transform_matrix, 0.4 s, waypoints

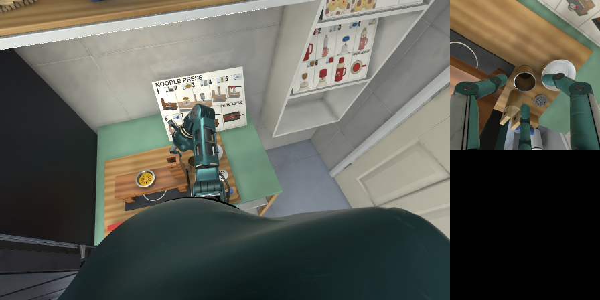R 521 -85 148, 4 1 -100, -22 -97 -2, 70, tips 0 -43 152, 38 22 153, -38 22 153. Base. Camera 89 -31 890, 44 -22 -87, -45 -89 0
matrix: 0.974 -0.224 0.035 0.521 -0.225 -0.974 0.008 -0.085 0.033 -0.015 -0.999 0.148; gripper: 0.070; thumb: 0.000 -0.043 0.152; index: 0.038 0.022 0.153; middle: -0.038 0.022 0.153
base: 0.000 0.000 0.000

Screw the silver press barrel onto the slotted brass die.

matrix: 0.960 -0.280 0.003 0.509 -0.280 -0.960 -0.001 -0.089 0.003 0.000 -1.000 0.094; gripper: 0.071; thumb: 0.000 -0.044 0.153; index: 0.038 0.022 0.152
